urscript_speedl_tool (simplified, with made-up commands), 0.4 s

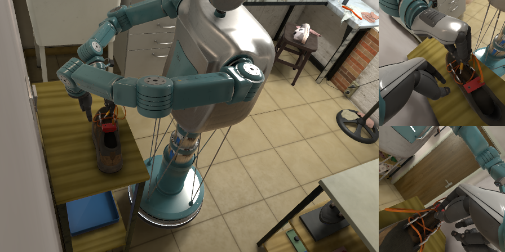R -102 841 789, 14 89 -44, 60 -43 -68, 0, tips 15 37 125, 16 54 126, 7 44 63. L -166 839 736, 29 90 -32, 32 -41 -86, 5, tips 15 -33 124, 16 -62 125, 6 -44 74. Base. Camera 1010, 17 73 66, 97 -23 0

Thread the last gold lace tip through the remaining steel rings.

right: speedl(in_tool([0.000, 0.000, 0.000, 0.00, 0.00, 0.00]), a=5)
right: rq_move(254)
right: set_thumb([0.000, 0.000, 0.000])
right: set_index([0.000, 0.000, 0.000])
right: set_middle([0.000, 0.000, 0.000])
left: speedl(in_tool([0.000, 0.000, 0.000, 0.00, 0.00, 0.00]), a=5)
left: rq_move(241)
left: set_thumb([0.000, 0.000, 0.000])
left: set_index([0.000, 0.000, 0.000])
left: set_middle([0.000, 0.000, 0.000])
set_base([0.000, 0.000, 0.000])
